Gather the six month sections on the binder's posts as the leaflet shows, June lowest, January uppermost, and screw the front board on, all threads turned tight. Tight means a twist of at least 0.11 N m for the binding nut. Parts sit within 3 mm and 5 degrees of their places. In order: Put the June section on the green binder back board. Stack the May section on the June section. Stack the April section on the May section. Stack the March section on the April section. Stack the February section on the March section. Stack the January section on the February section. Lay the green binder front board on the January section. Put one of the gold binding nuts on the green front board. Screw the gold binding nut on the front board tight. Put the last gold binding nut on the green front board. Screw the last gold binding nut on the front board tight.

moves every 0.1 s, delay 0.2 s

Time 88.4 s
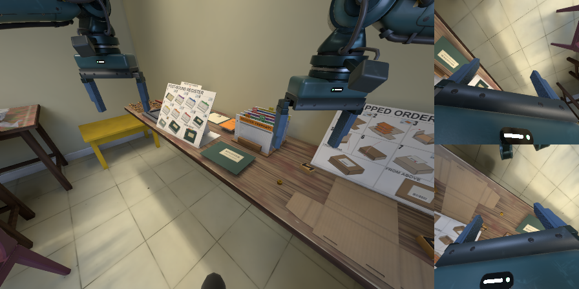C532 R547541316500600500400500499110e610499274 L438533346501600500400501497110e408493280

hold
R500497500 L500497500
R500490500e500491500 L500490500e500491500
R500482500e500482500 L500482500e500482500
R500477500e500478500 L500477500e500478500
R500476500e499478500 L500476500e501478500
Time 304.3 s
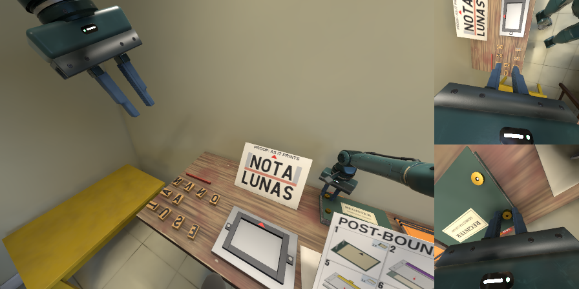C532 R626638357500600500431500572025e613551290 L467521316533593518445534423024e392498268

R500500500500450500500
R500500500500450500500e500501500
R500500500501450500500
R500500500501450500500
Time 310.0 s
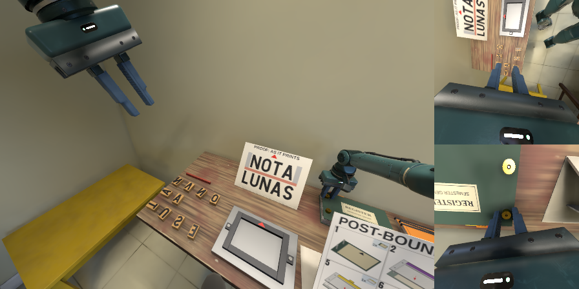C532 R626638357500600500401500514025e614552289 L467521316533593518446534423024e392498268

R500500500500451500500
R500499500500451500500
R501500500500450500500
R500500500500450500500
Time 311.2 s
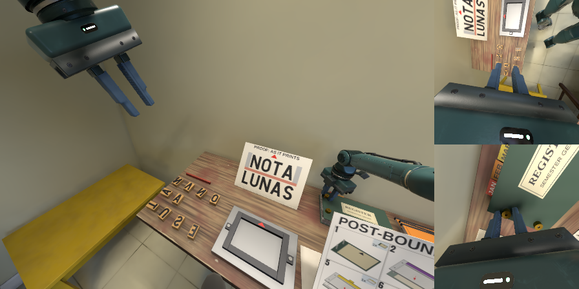C532 R626638357500600500514500401025e614553288 L467521316533593518446534423024e392498268

hold
hold
hold
hold
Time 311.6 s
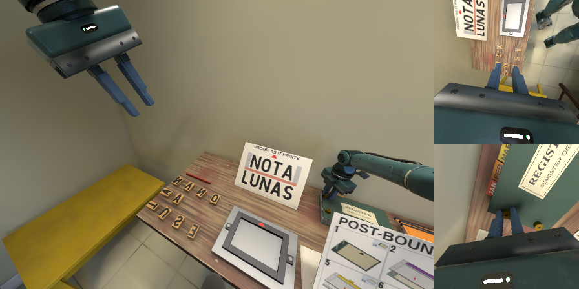C532 R626638357500600500514500401016e614553288 L467521316533593518446534423024e392498268

R500500500500505500500
R500501500500513500500
R500501500500525500500
R500501500500538501500e499498502
R500501500500546501500
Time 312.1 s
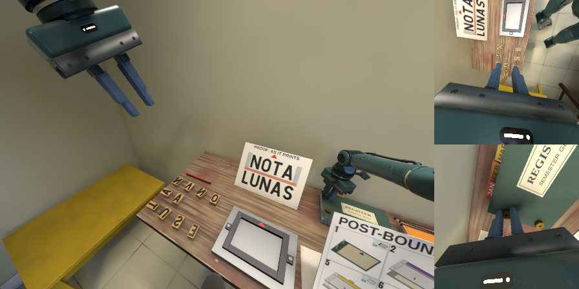C532 R626638357500600500505500400016e614553288 L467521316533593518446534423024e392498268

R500501500500549500500
R500501500499550500500
R500501500499550500500e497497502
R500501500500550500500
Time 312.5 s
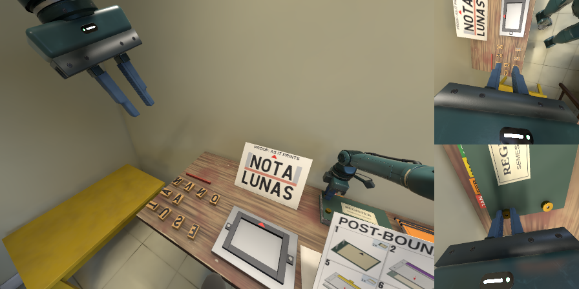C532 R626638357500600500437500422016e614553289 L467521316533593518446534423024e392498268

R500501500500550500500
R500501500500550501500
R500501499500550501500
R500501499499550500500e498497503
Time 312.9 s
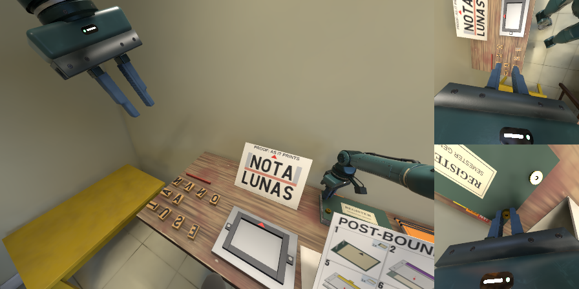C532 R626638357500600500401500486016e614552289 L467521316533593518446534423024e392498268

R500501499499550500500
R500501499500550501500
R500501499500550501500
R500501499499550500500e498498502
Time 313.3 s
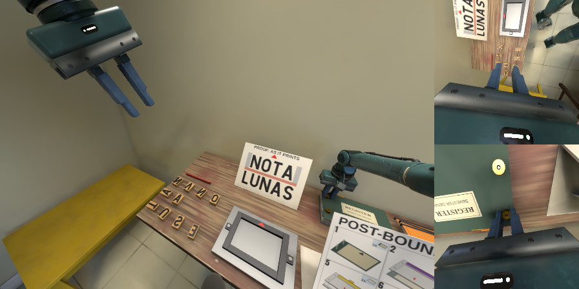C532 R626638357500600500413500549016e613551290 L467521316533593517446534423024e392498268

R500501499499550500500
R500501499499538500500
R500501499500519500500
hold
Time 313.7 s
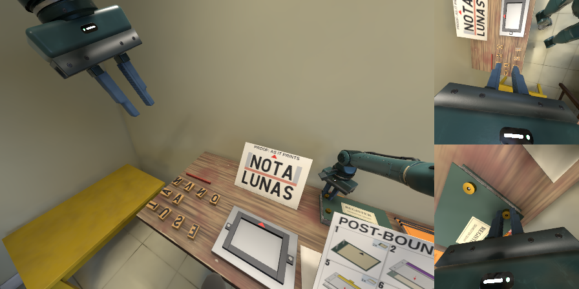C532 R626638357500600500477500597016e613551290 L467521316533593518446534423024e392498268

hold
hold
R500501500500499500510
R500501500500499500509
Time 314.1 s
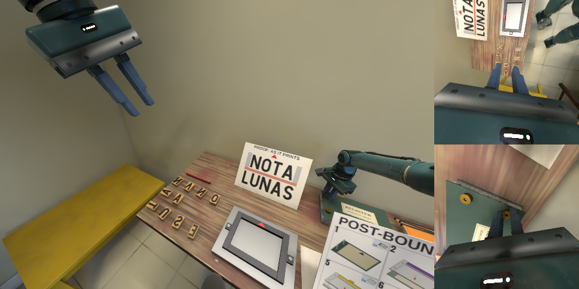C532 R626638357500600500487500599016e613551290 L467521316533593518446534423024e392498268

hold
hold
R499499500500496500500
R499499500500488500500
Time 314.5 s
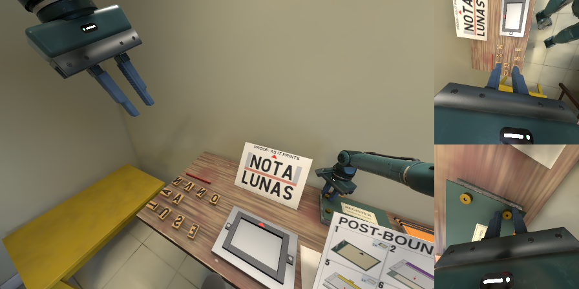C532 R626638357500600500486500599025e613551290 L467521316533593518446534423024e392498268

R500500500500475500500
R501500500500462500500e499500502
R501500500500454500500
R500499501500450500500
